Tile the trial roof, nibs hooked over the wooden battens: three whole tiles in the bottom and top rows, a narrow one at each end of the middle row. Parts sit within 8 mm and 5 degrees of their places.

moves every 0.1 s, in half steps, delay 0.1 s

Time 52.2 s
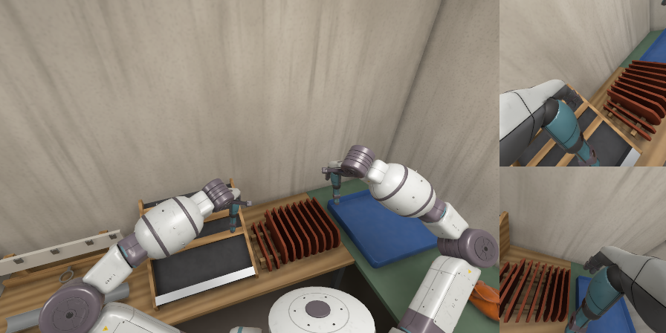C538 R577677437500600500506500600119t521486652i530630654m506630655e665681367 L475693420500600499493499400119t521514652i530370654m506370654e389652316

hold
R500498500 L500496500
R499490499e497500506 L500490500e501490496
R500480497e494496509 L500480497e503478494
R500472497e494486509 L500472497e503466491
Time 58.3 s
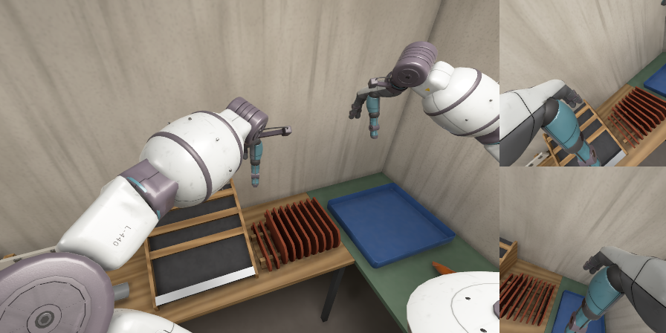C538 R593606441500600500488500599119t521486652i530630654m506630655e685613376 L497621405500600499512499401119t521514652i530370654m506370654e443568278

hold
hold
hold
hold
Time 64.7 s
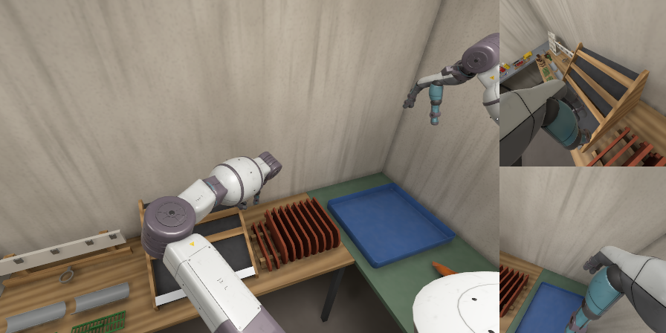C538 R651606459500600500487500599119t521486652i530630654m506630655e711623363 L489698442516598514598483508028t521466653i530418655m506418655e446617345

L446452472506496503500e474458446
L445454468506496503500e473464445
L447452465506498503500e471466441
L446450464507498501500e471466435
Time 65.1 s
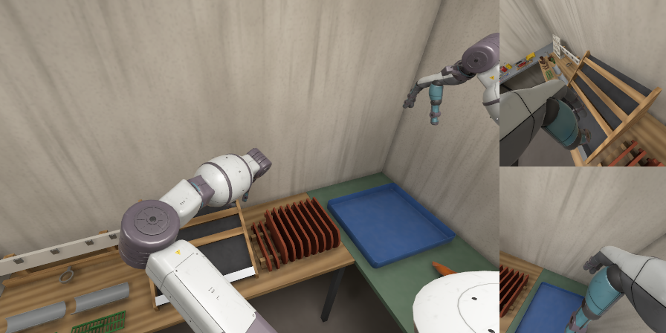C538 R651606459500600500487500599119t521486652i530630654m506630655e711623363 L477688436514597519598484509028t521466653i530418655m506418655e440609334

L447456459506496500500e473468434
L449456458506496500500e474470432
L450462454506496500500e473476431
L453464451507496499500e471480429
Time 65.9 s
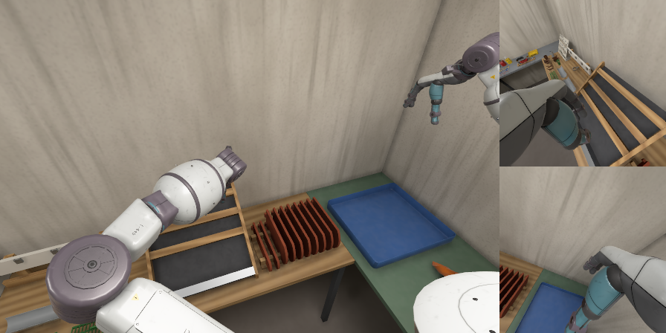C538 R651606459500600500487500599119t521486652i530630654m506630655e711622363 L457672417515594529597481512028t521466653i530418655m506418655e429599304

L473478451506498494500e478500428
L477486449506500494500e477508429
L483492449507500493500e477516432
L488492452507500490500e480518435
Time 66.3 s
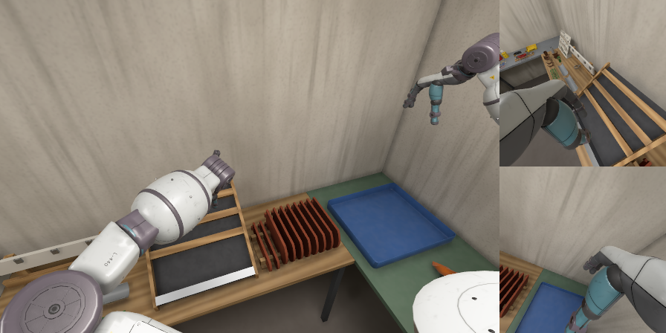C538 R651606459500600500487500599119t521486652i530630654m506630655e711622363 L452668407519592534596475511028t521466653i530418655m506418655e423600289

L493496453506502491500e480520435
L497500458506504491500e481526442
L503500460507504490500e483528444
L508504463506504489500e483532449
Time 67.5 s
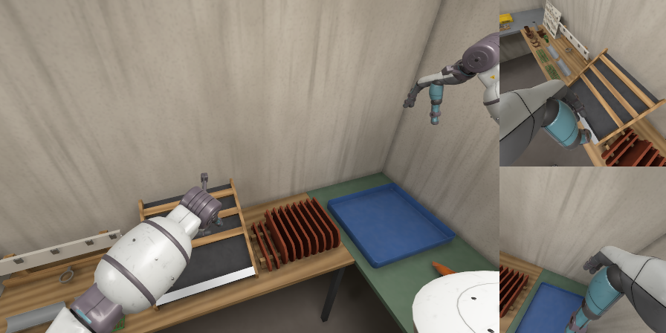C538 R651606459500600500487500599119t521486652i530630654m506630655e711622363 L461669386542579544589454497028t521466653i530418655m506418655e413620259

L531504486506508491500e491534483
L531506486506508491500e491536486
L531502488506508491500e493534490
L530504490504508493500e494528494
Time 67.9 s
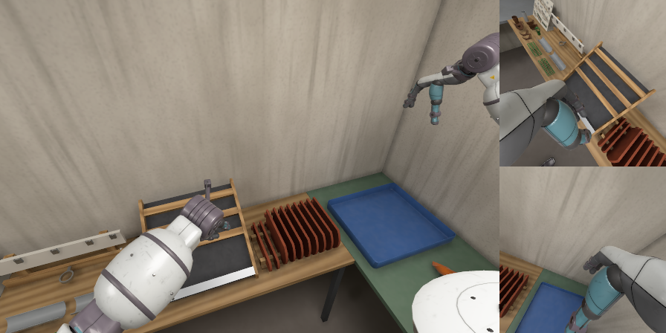C538 R651605459500600500487500599119t521486652i530630654m506630655e711623363 L468670383549575545586449490028t521466653i530418655m506418655e411628255

L527506490503508494500e496524496
L527502493504508496500e496526499
L525500494504506496500e496522499
L523500494503506494500e496522499
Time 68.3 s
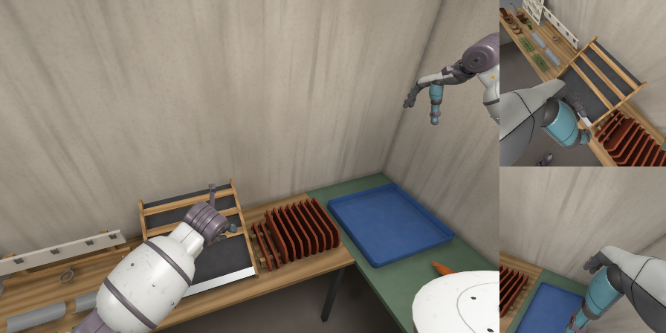C538 R651606459500600500487500599119t521486652i530630654m506630655e711622363 L474670381555571544583447483028t521466653i530418655m506418655e410633254

L520500494503506494500e497518497
L516500496e496516499
L511500497501502499500e497510500
L508502497501502499500e499512501
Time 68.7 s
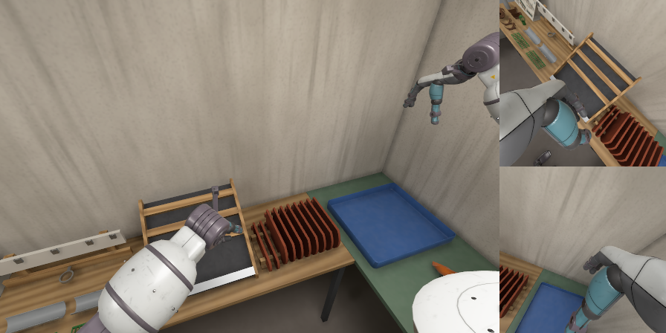C538 R651605459500600500487500599119t521486652i530630654m506630655e711622363 L478670380558569544581445480028t521466653i530418655m506418655e409637254

L506500500501502499500e499508499
Le500502500
hold
hold
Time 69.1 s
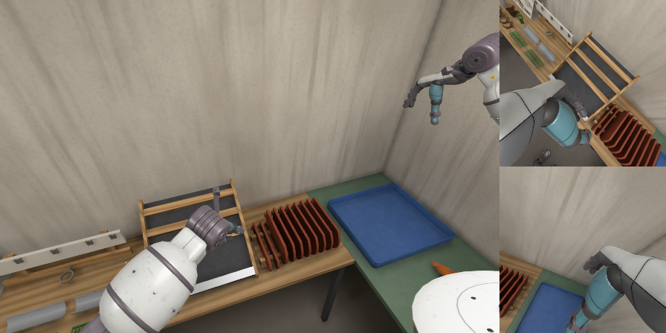C538 R651606459500600500487500599119t521486652i530630654m506630655e711622363 L479670380559568543580444479028t521466653i530418655m506418655e409638254

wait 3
L501500499
L501498496
hold
L500500500
hold
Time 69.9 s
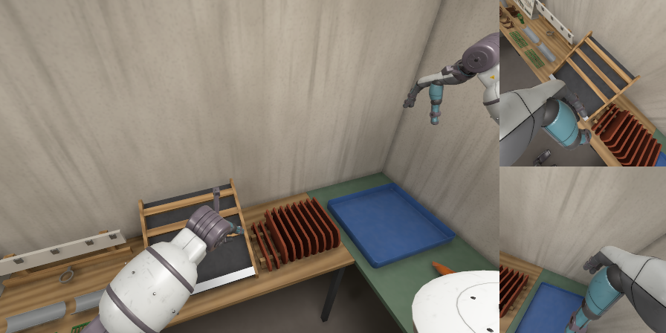C538 R651606459500600500487500599119t521486652i530630654m506630655e711622363 L479670379559568544580444479028t521466653i530418655m506418655e409639254

hold
hold
L496502501
L493504504500498497500
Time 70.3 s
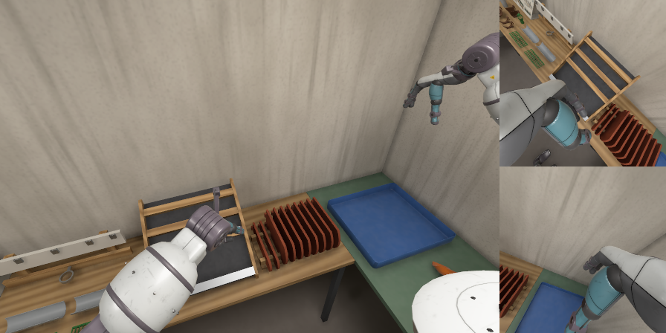C538 R651606459500600500487500599119t521486652i530630654m506630655e711622363 L479670379559568543580444479028t521466653i530418655m506418655e409638254

L489508509499496496500
L483512511497494494500e496524507
L479518516497492492500e496538510
L478522520497492489500e497542514
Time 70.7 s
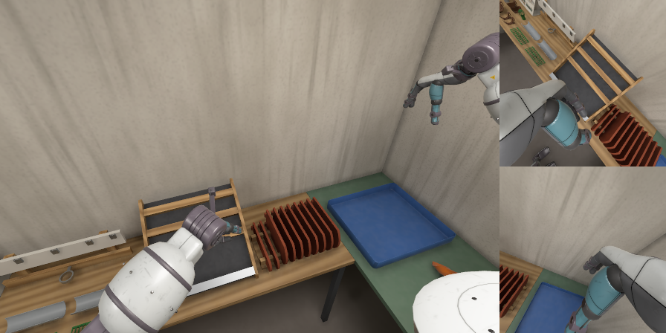C538 R651605459500600500487500599119t521486652i530630654m506630655e711622363 L476672381560567545579441482028t521466653i530418655m506418655e409641255

L476528524494492489500e497546517
L476532527494490489500e497550523
L476540530493490487500e497556525
L479544536493490487500e499558533
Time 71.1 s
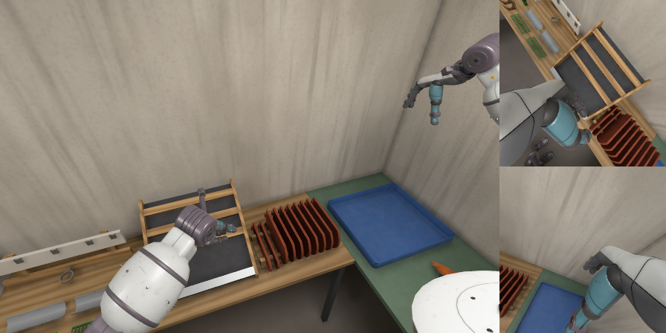C538 R651606459500600500487500599119t521486652i530630654m506630655e711623363 L471678386563563546574434489028t521466653i530418655m506418655e408651258

L483552540491490486500e502562544
L489556543490492487500e503566548
L496562547487492487500e506566557
L505568552486492486500e509566562
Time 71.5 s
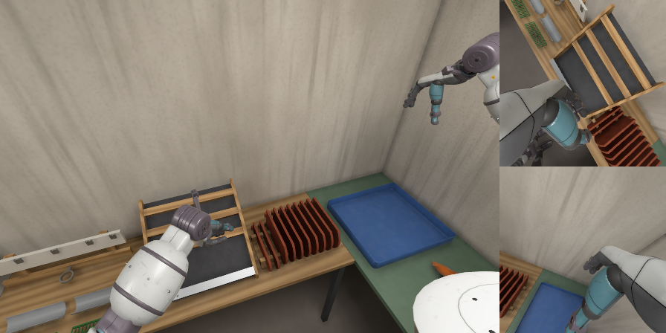C538 R651605459500600500487500599119t521486652i530630654m506630655e711622363 L468689395566559546567426498028t521466653i530418655m506418655e408664266

L515568556486494489500e513558572
L523572556484496490500e518558576
L534572559484498493500e522550583
L543572562483500494500e526544590
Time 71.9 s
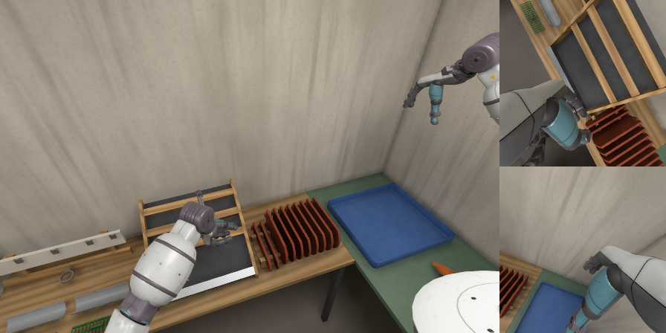C538 R651606459500600500487500599119t521486652i530630654m506630655e711622363 L472704406570558541560421510028t521466653i530418655m506418655e410677281

L550570563482500499500e530536597
L557568562480502500500e535530602
L565562562482504502500e539520603
L568556559483504506500e545510603
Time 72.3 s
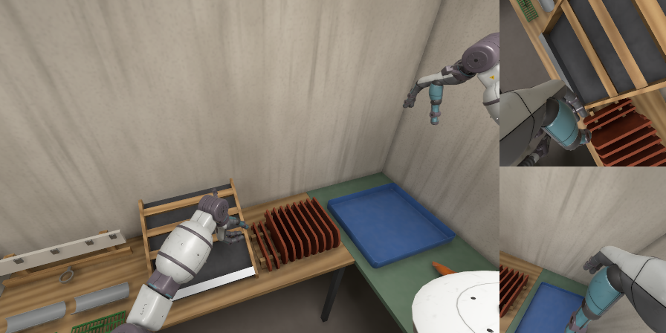C538 R651606459500600500487500599119t521486652i530630654m506630655e711622363 L483719419572562532559422520028t521466653i530418655m506418655e417685301

L570550558483504511500e547502603
L568546553485506513500e552492601
L567544549485506516500e554486599
L563530550487506518500e554478593
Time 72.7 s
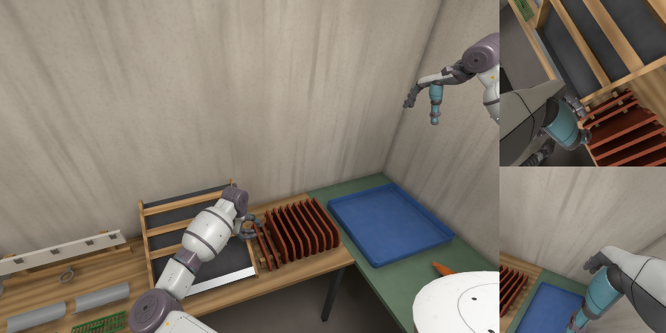C538 R651606459500600500487500599119t521486652i530630654m506630655e711622363 L497730430568570520565429526028t521466653i530418655m506418655e427686323

L557526548487504521500e556472592
L551522542490504521500e557468584
L544512541492504523500e557462576
L538502538493504524500e557456570
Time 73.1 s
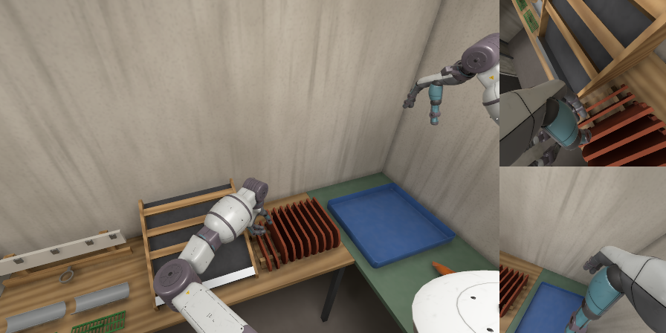C538 R651606459500600500487500599119t521486652i530630654m506630655e711623363 L508736440558581511576442529028t521466653i530418655m506418655e438680342

L531502534495504525500e554458565
L526498534497502525500e551458556
L520492534499502524500e550458549
L516488530499502521500e546458542
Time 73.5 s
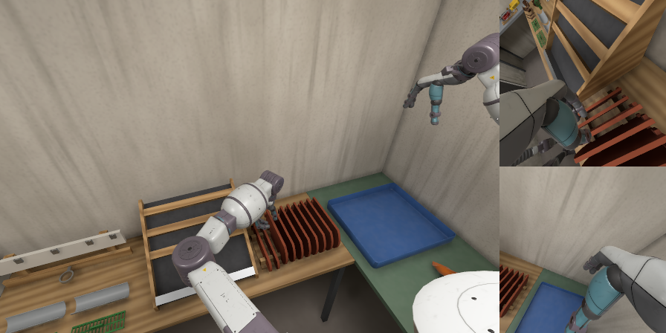C538 R651606459500600500487500599119t521486652i530630654m506630655e711622363 L514736447542590507586457529028t521466653i530418655m506418655e450672356

L511488525500500520500e541462535
L509488523500500517500e537468531
L504484521502500516500e531470525
L503488517500500514500e526476520
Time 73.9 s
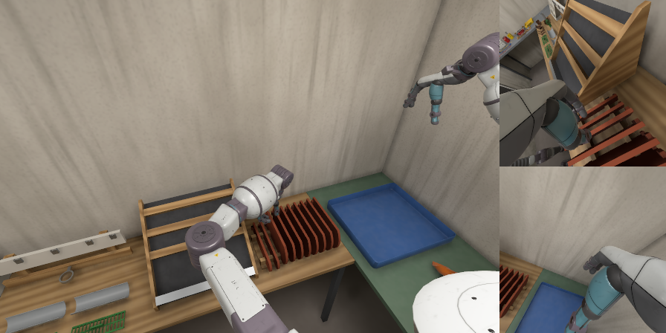C538 R651605459500600500487500599119t521486652i530630654m506630655e711622363 L515733453530595506591469529028t521466653i530418655m506418655e459663363

L502490513501500510500e520480514
L503492508501500507500
L499494504
hold
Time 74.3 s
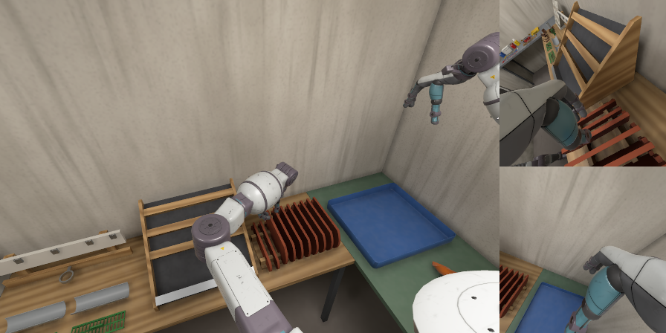C538 R651605459500600500487500599119t521486652i530630654m506630655e711622363 L515731455524597507593475529028t521466653i530418655m506418655e463659367

L500500500
hold
hold
L503518500
L507536501
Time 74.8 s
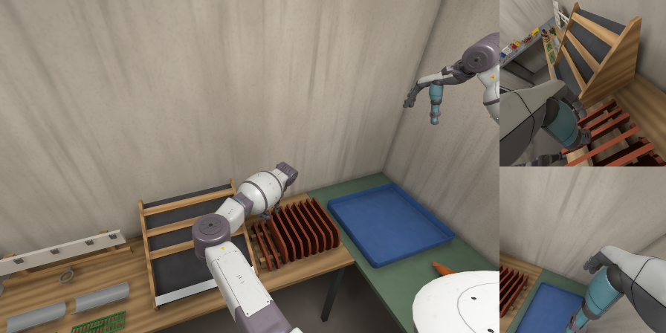C538 R651606459500600500487500599119t521486652i530630654m506630655e711622363 L515731455523597507593475529028t521466653i530418655m506418655e464659367

L510560501499500501500
L510570504e517530508
L507564504e514526506
L506546503e510518504
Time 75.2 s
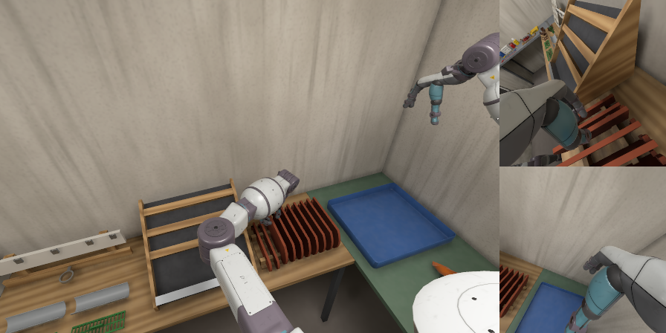C538 R651606459500600500487500599119t521486652i530630654m506630655e711622363 L517744456523597506593476529028t521466653i530418655m506418655e466665368

L506522500
hold
hold
hold
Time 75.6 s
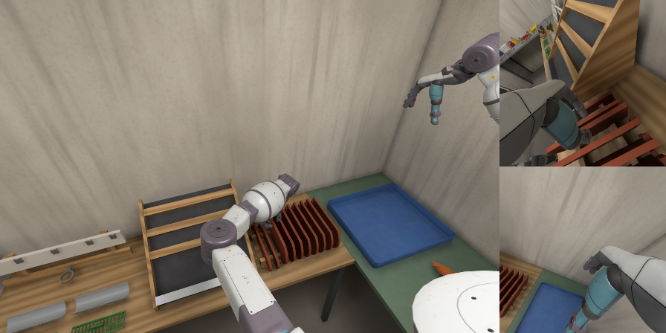C538 R651605459500600500487500599119t521486652i530630654m506630655e711622363 L518748456523597507593476529028t521466653i530418655m506418655e468667369

L499516501499500501500
L500532503
L501542501
L500540500
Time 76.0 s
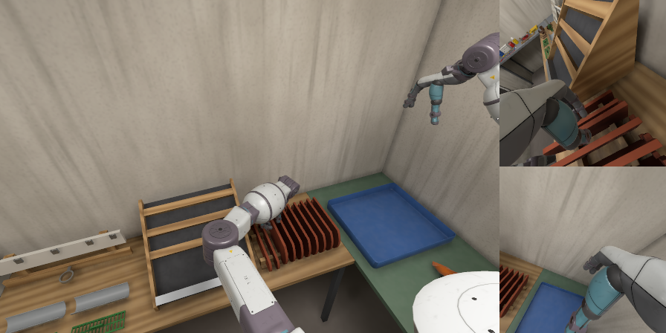C538 R651606459500600500487500599119t521486652i530630654m506630655e711622363 L518753456522597506593477529028t521466653i530418655m506418655e469669369

L500534500501500501500
L499530499
L500518500
L500506500
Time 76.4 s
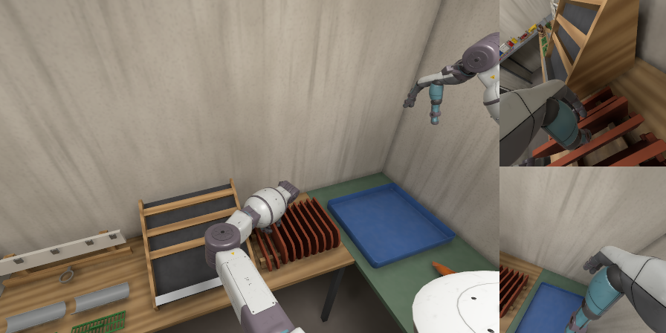C538 R651605459500600500487500599119t521486652i530630654m506630655e711622363 L518760456522597506593477529028t521466653i530418655m506418655e470673369

hold
hold
Lt500498500i500502500m500502500
Lt500495500i500505500m500505500
Li500505500m500505500
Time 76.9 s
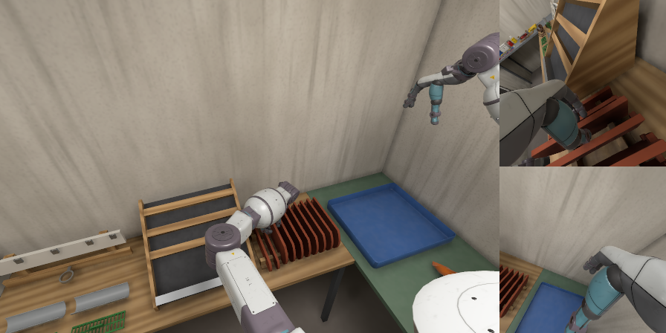C538 R651606459500600500487500599119t521486652i530630654m506630655e711622363 L518760456522597506593477529026t521466653i530419655m506419655e470673369

Lt500496500i500505500m500506500
Lt500500501i500505500m500506500
Lt500502500i500505500m500506500
Li500506500m500506500
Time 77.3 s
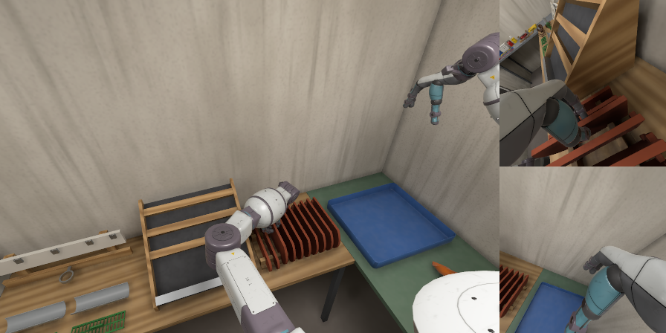C538 R651606459500600500487500599119t521486652i530630654m506630655e711622363 L518760456522597506593477529016t521462654i530425655m506426655e470673369

Li500506500m500506500
Li500506500m500506500
Li500506499m500501499
Lt501489498i500506498m500503498
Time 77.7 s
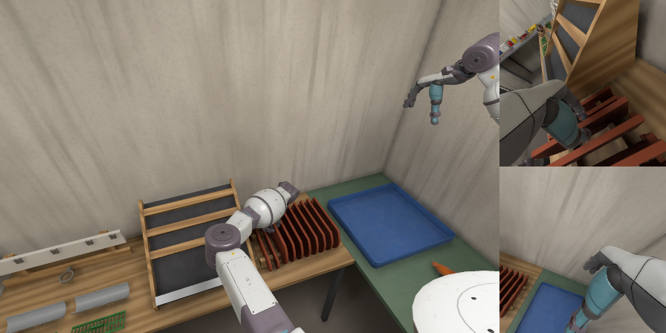C538 R651606459500600500487500599119t521486652i530630654m506630655e711622363 L518760456522597506593477529012t521465653i530432655m506433655e470673369

Lt502477494i500511495m501506497
L500498500t503469489i499516492m501509495
L501482496504500501500t503472490i499517492m501510495
L503462491511500503500t503472490i499519492m500512495e479474493
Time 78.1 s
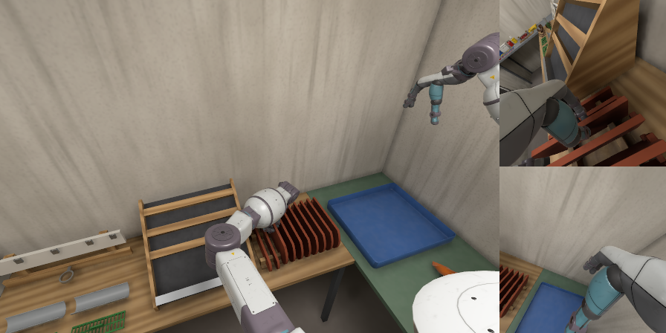C538 R651606459500600500487500599119t521486652i530630654m506630655e711622363 L518760456521597507593478529007t522460653i529433654m506432654e470673369

L504438487516500504500
L503422483517500503500
L501410479518502498500
L494406480517502494500e450458471
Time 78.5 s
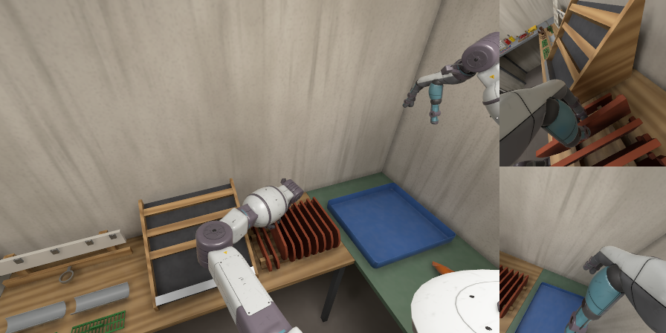C538 R651605459500600500487500599119t521486652i530630654m506630655e711622363 L518748454518597518594477526007t521461653i529433654m505433655e464668367

L490404482516502493500e450456468
L487406479515502490500e449460464
L480416463517504489500e433470448
L469430446520506486500e416478428
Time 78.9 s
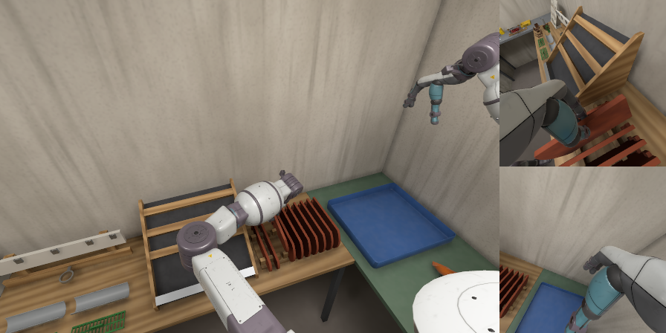C538 R651606459500600500487500599119t521486652i530630654m506630655e711622363 L516729450523593529593470521006t521460653i529433655m505433655e454659360

L457452424524508484500e399492403
L444476406527508481500e390506378
L437496399525510480500e390516358
L431506401524510479500m502512493e397518345
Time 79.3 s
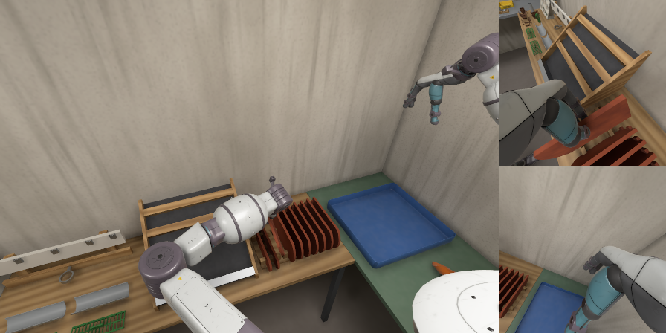C538 R651606459500600500487500599119t521486652i530630654m506630655e711622363 L508721434535583544590458509007t521460653i529433655m505433655e434657341

L422514411521510479500e411516337
L410522426518510479500e425514334
L399522448515510482500e442504342
L394530463511510480500e459502359
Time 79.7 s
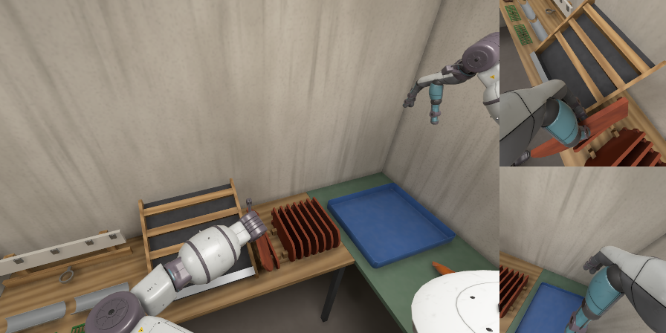C538 R651605459500600500487500599119t521486652i530630654m506630655e711622363 L491724418549570552584445496007t521460653i529433655m506433654e415661308

L390530478508510480500e471498376
L391532485506508483500e481496400
L412526489504506487500
L438514495504504490500
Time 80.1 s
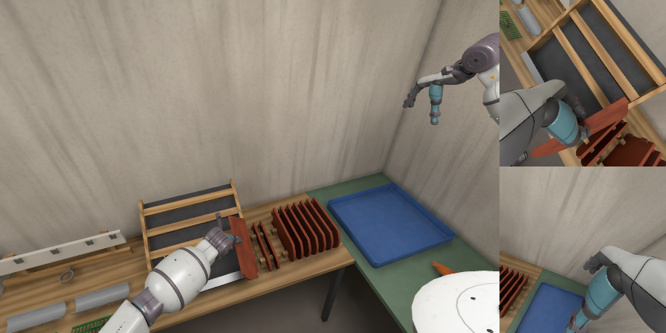C538 R651606459500600500487500599119t521486652i530630654m506630655e711622363 L470731413560561552576436488007t521461653i529433655m506433654e409661283

L470504496
L489498497
hold
L500496500501500496500
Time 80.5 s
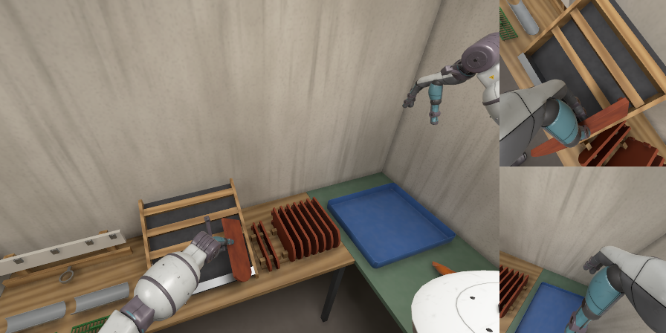C538 R651606459500600500487500599119t521486652i530630654m506630655e711622363 L464733413562559552574434486007t521461653i529433655m506433654e408660277

hold
hold
L492514503504506487500
L482530510507512476500
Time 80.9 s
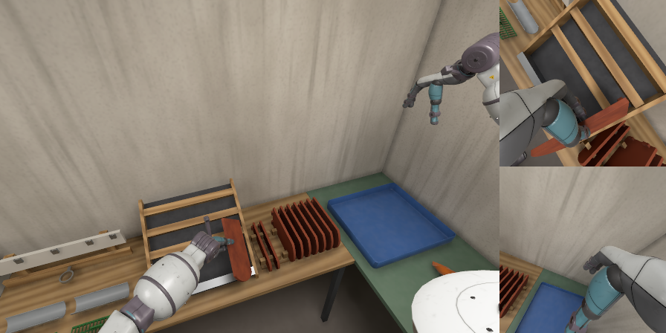C538 R651606459500600500487500599119t521486652i530630654m506630655e711622363 L464733413563558551573433485007t521461653i529433655m506433654e408660277

L473540510507514470500
L472538512508512469500
L472540512510512470500
L473538513510512473500
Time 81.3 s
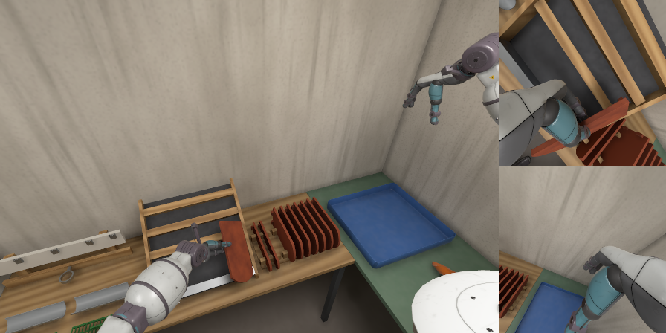C538 R651606459500600500487500599119t521486652i530630654m506630655e711622363 L460741416578542547557421476007t521461653i529433655m506433654e408662276

L482530513507506482500
L492522511
L496516507500496503500
L492516506496494510500
